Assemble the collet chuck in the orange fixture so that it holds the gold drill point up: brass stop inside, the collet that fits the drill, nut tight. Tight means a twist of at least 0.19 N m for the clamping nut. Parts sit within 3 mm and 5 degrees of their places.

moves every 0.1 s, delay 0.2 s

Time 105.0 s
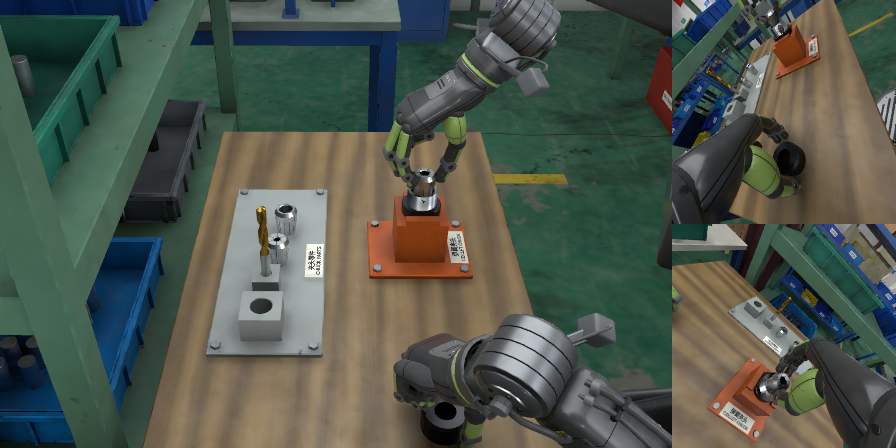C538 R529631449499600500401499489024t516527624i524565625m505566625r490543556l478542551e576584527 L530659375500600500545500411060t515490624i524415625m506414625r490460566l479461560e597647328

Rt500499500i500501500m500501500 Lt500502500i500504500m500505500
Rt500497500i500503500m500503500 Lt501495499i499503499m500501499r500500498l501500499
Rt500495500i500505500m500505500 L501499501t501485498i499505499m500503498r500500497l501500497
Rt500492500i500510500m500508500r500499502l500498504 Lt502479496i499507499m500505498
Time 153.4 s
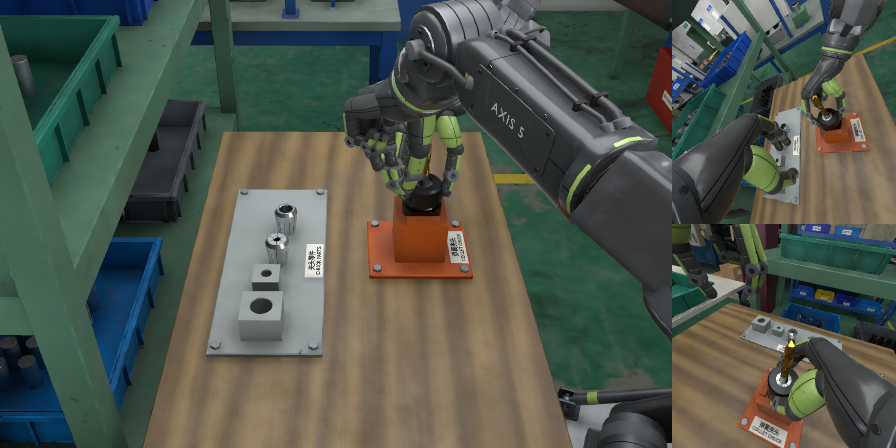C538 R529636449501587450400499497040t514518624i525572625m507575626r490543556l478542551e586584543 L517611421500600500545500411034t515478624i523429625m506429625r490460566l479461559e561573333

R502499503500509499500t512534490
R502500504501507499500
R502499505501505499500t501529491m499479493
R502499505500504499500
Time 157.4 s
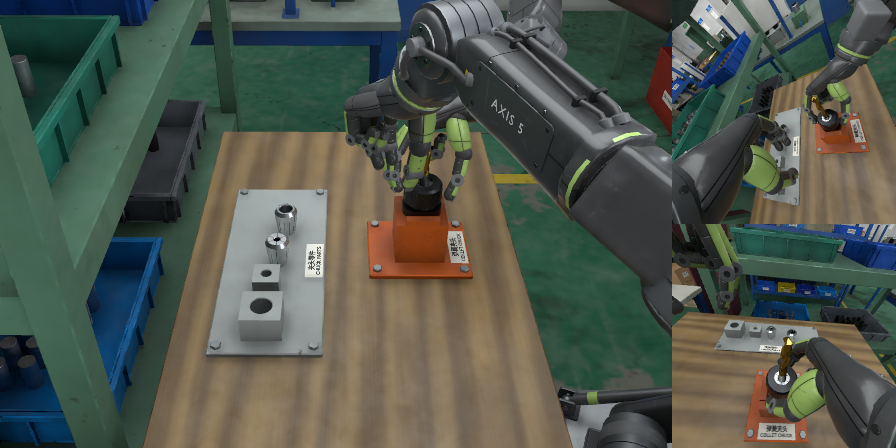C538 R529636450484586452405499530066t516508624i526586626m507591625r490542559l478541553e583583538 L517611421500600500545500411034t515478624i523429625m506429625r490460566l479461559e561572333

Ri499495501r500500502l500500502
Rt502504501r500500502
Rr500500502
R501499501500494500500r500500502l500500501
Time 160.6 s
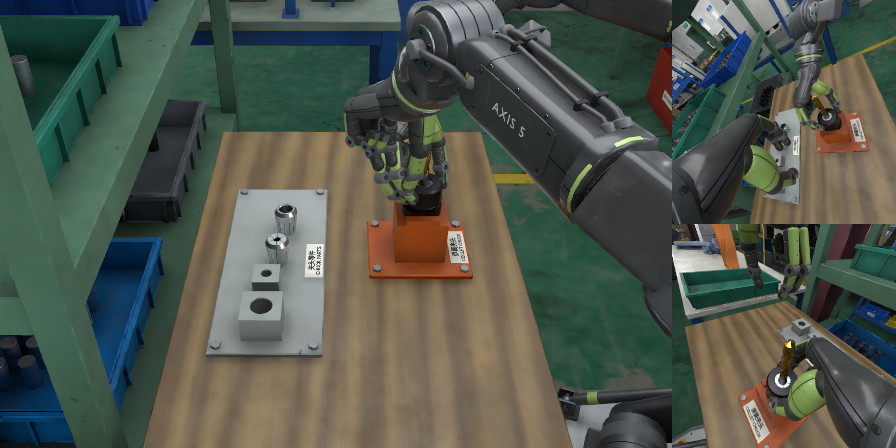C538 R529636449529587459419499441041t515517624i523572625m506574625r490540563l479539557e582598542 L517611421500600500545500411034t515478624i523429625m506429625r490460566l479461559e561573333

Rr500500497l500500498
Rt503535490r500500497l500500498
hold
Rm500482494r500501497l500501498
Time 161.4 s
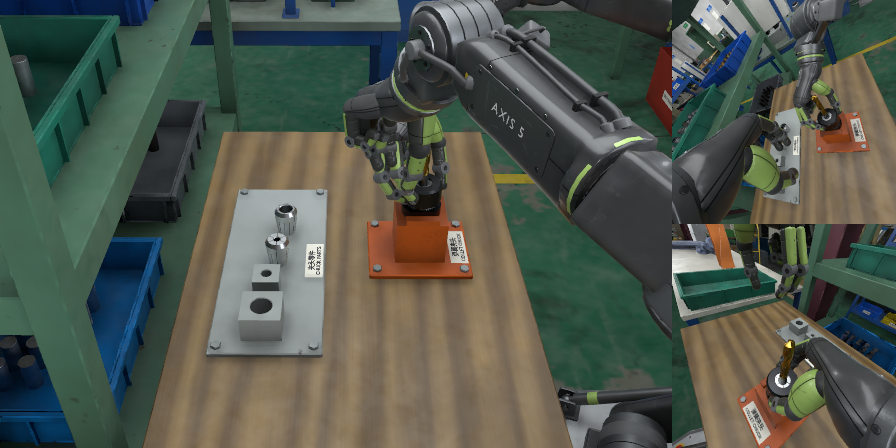C538 R528636449526587458416500446041t514517624i525571625m506574625r490541557l479541552e583597543 L517611421500600500545500411034t515478624i523429625m506429625r490460566l479461559e561573333

R502500502499515500500t509534490i496484495m499479492r500501499
R500499501500495500500e498509500
Rt514534491i496484495r500501499
hold
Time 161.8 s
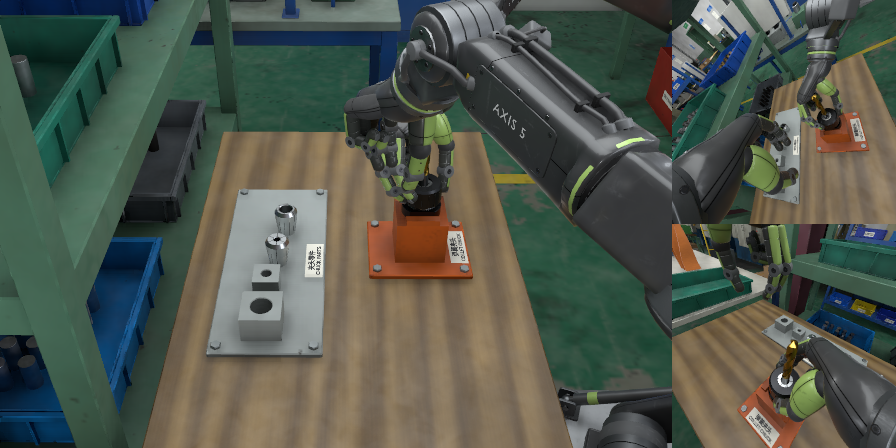C538 R529636449518587454407500463040t508518624i525571625m508576626r490542556l478542551e586587544 L517611420500600500545500411034t515478624i523429625m506429625r490460566l479461559e561573333

hold
Rt511535490
R501499502500503500500
R501499502499505500500t512535490
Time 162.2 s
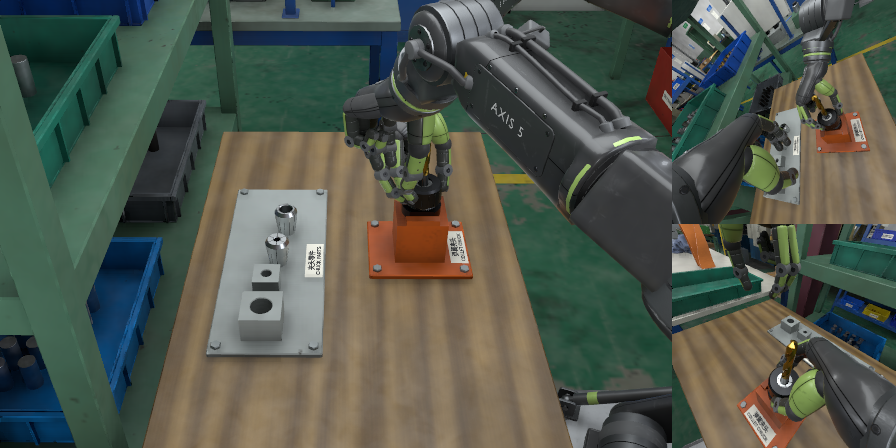C538 R529636449522587456410500456041t511517624i524571625m507575625r490543556l478542551e584591544 L517611421500600500545500411034t515478624i523429625m506429625r490460566l479461559e561573333

R502498502499507500500
R502498502500508500500
R501499504500508500500t503531490
R501499504500508500500
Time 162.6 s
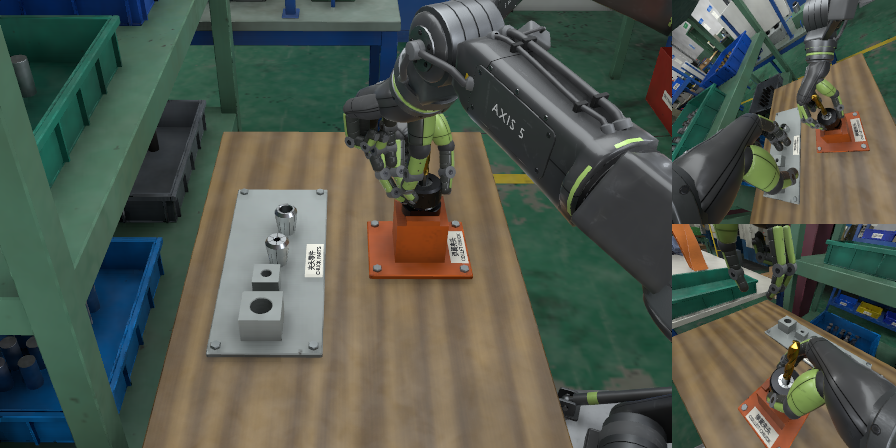C538 R529636448519587454408499462037t520520624i524569625m507575625r490543556l478542551e585590544 L517611420500600500545500411034t515478624i523429625m506429625r490460566l479461559e561573333

R501499504500508499500t501530491
R501499505501509499500
R501499505501509500500
R501499505501509500500m498477492e502489498
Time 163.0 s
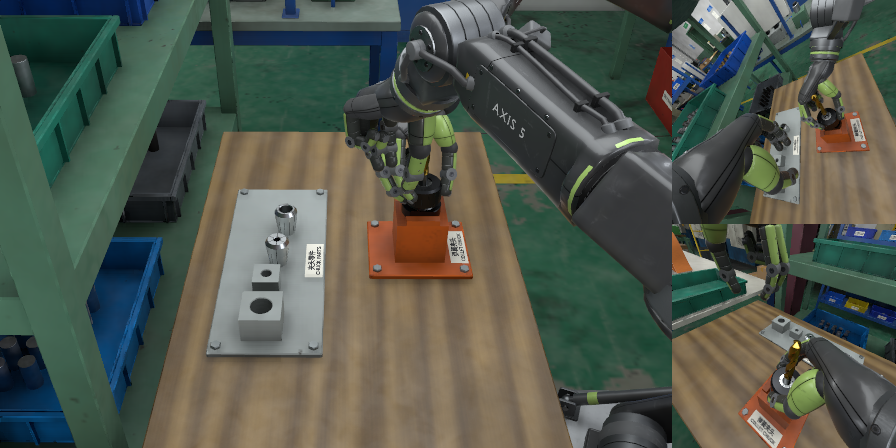C538 R529636448514586452404499471037t518521624i524569625m507575626r490543556l478542551e586586544 L517611420500600500545500411034t515478624i523429625m506429625r490460566l479461559e561573333

R501499507501509499500t499526491m498477491e501490497
R501499508500508499500t496524492e501493498
R501500508500508500500
R501500509501509500500
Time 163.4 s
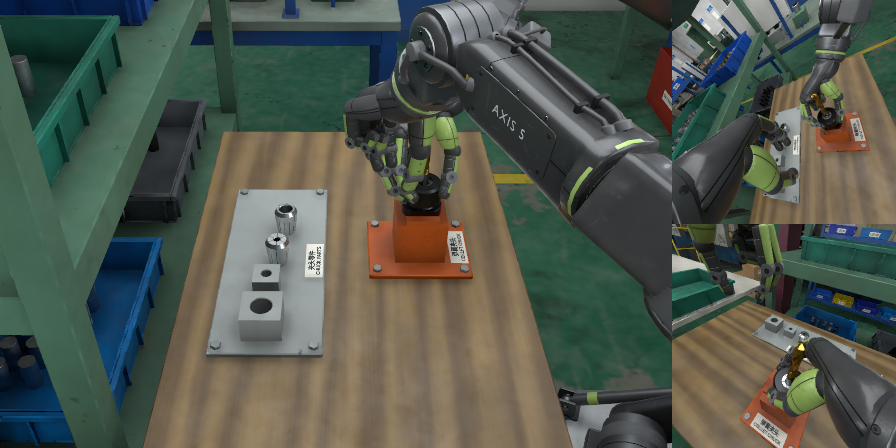C538 R529636447509587451402499482030t521525623i523566624m507575625r490543556l478542551e586582543 L517611420500600500545500411034t515478624i523429625m506429625r490460566l479461559e561573333

R501500509501508499500t498525491m498481494
R500500509501506499500
hold
hold
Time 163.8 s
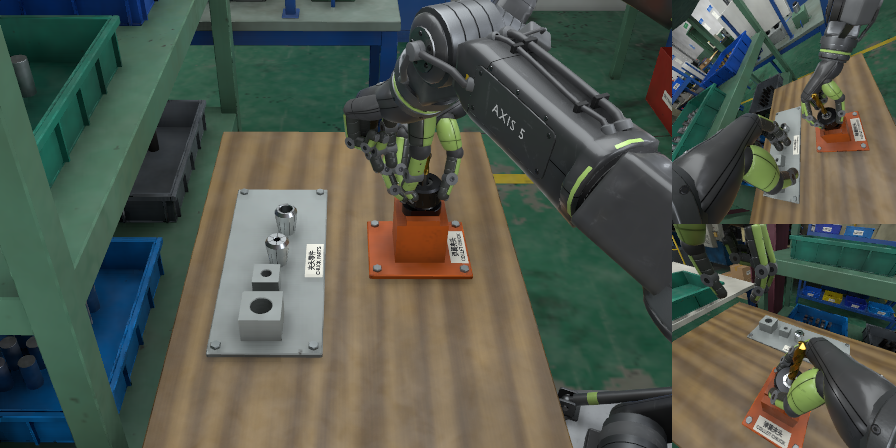C538 R529636447504586450401499490030t520526623i523566624m508576626r490543556l478542551e586581542 L517611420500600500545500411034t515478624i523429625m506429625r490460566l479461559e561572333

R501499502500500500500
hold
hold
hold
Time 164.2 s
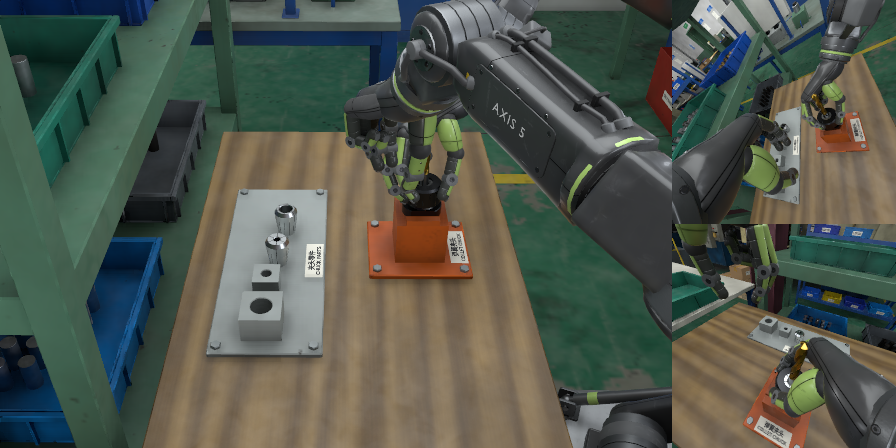C538 R529636446504586449401499490027t519528623i523564624m507575626r490543556l478542551e586581542 L517611421500600500545500411034t515478624i523429625m506429625r490460566l479461559e561572333

hold
R501499501500500500500
hold
R501499503t499525491i499488497m499476492
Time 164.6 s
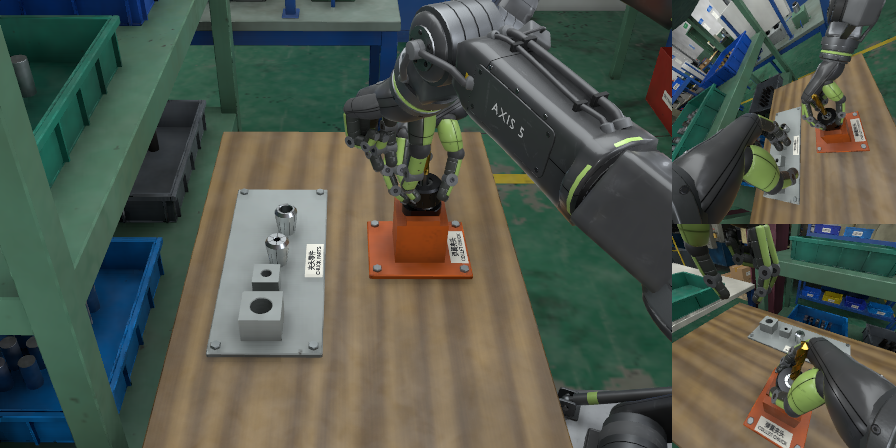C538 R529636446504586449401499490027t519528623i523564624m506575626r490543556l478542551e586581542 L517611420500600500545500411034t515478624i523429625m506429625r490460566l479461559e561572333

hold
Ri499491498m499477492
Rt496517493i499492498m499476492
Rt496518492m499476491
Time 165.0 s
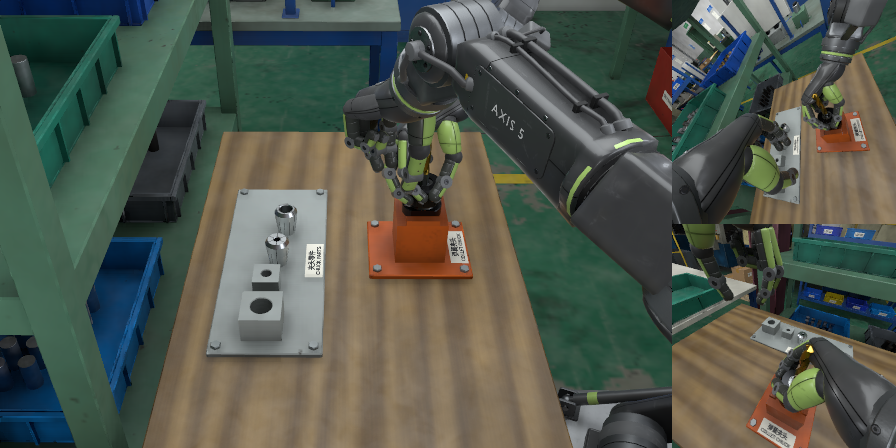C538 R529636445504586449401498489008t523540620i522555622m506571626r490543556l478542551e585582541 L517611420500600500545500411034t515478624i523429625m506429625r490460566l479461559e561572333

R501500509t497511496i500496499m500485496
R500501514502503499500t499502499i500500499m500498499
R500501517502504498500t499498500i500503500m500502499
R499501516t498496500i500503500m499503499
Rt495490501i500507500m499505498r500499501l500499501
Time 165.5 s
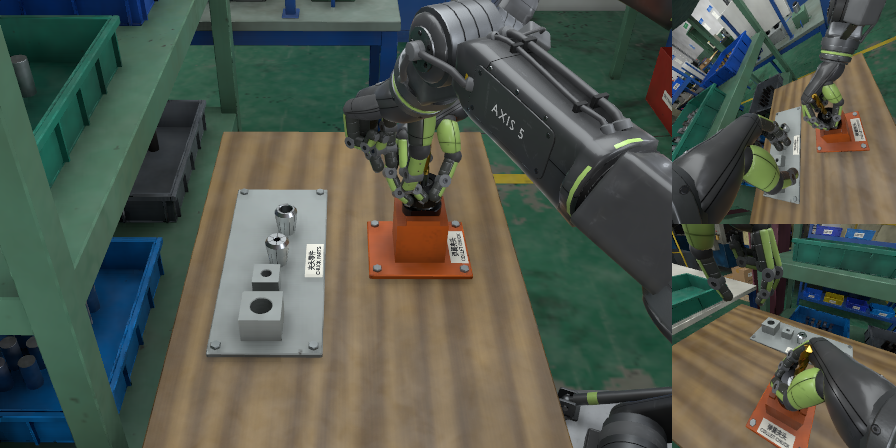C538 R529636445504586449401498489009t525540621i523555623m507571627r490543556l478542551e585581541 L517611420500600500545500411034t515478624i523429625m506429625r490460566l479461559e561572333

Rt490473502i500518500m498516497r500497503l500499504
Rt486466502i500525500m498520497r500498506l500499503
Rt486467499i499527498m499514498r500499504l501499506
Rt494486499i498514499m501500500r500500503
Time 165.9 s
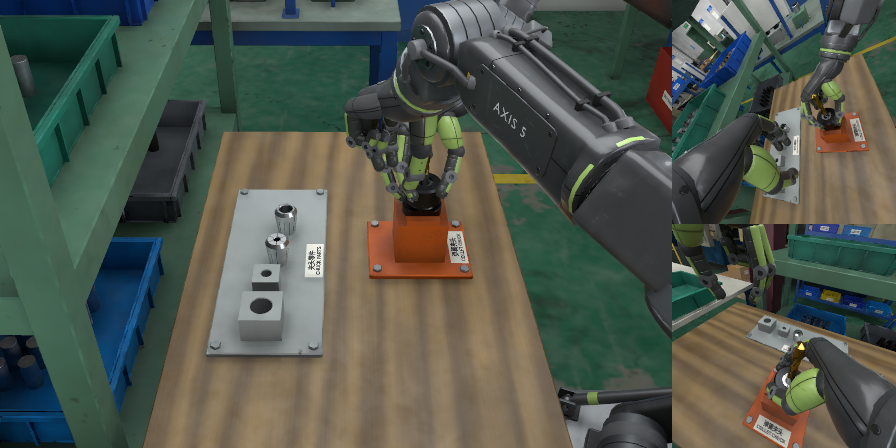C538 R529636448504586450400500491037t525525623i525572625m506582626r490541557l478541552e586581542 L517611421500600500545500411034t515478624i523429625m506429625r490460566l479461559e561572333

Rt500501500i499501500r500501504l501499504
Rt503508501i500495501m501495501
Rt502506501r500500502
R502500501500497500500r500500502
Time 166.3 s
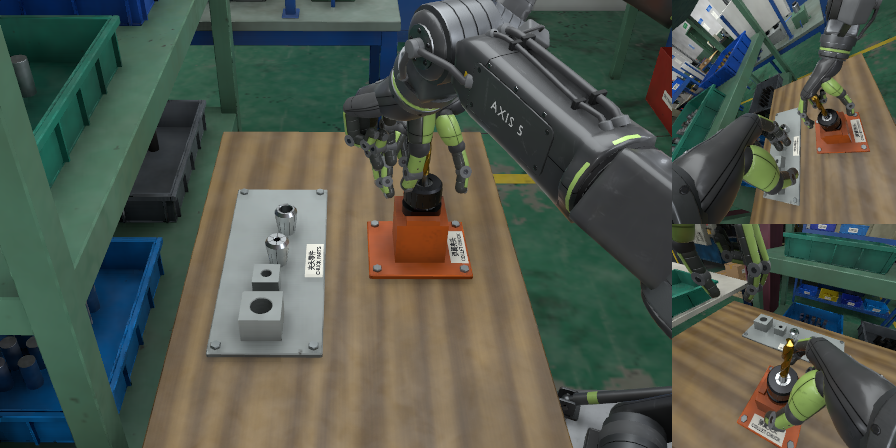C538 R529636450504587450400500492079t513499623i523594624m506592625r490540563l479539558e587581543 L517611421500600500545500411034t515478624i523429625m506429625r490460566l479461559e561573333

R501500501500490500500
R499499500500485500500r500500501
R498498500500483501500
R499498500500482501500
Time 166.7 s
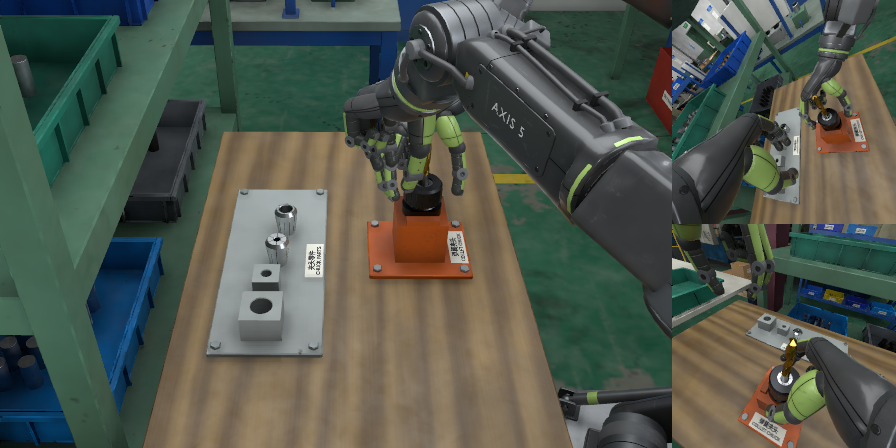C538 R529637449508587451401500485070t515504624i524590625m507590625r490540566l479539559e587581543 L517611421500600500545500411034t515478624i523429625m506429625r490460566l479461559e561573333

R499499500500482501500
R500499500500482501500
R500499499500482500500
R500499499500484500500
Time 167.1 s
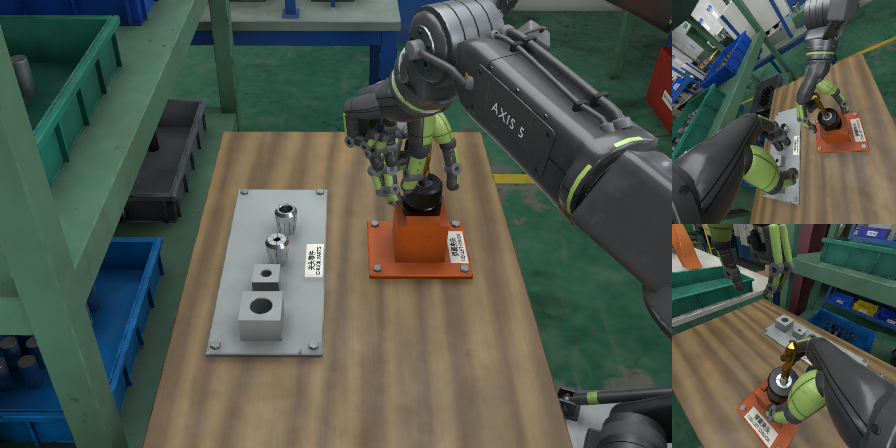C538 R529636449520587454408500460070t515504624i524590625m507590625r490540566l479539559e585588543 L517611421500600500545500411034t515478624i523429625m506429625r490460566l479461559e561573333

R501499500
R501499501500498501500
hold
Rt500511500i500489500m500490500
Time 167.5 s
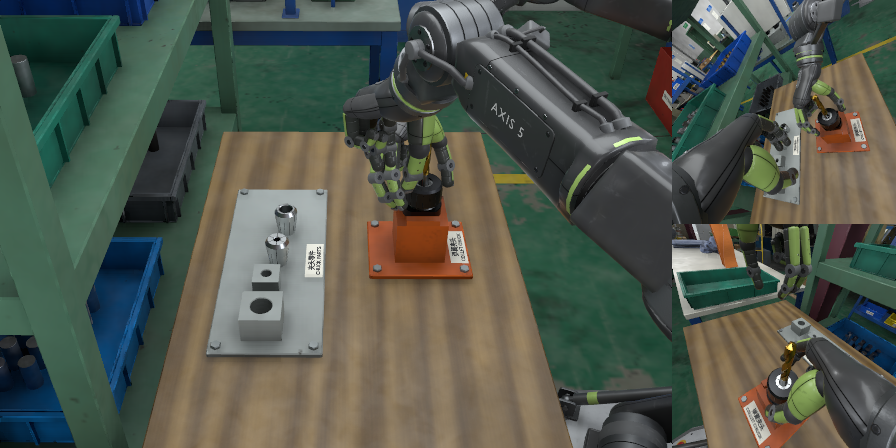C538 R528636449529587460419500442070t515504624i524590625m507590625r490540566l479539559e582596542 L517611421500600500545500411034t515478624i523429625m506429625r490460566l479461559e561573333

Rt500513500i500487500m500488500
Rt500513500i500487500m500488500
Rt500511500i500488500m500488500
Rt500498500i500489500m500488500
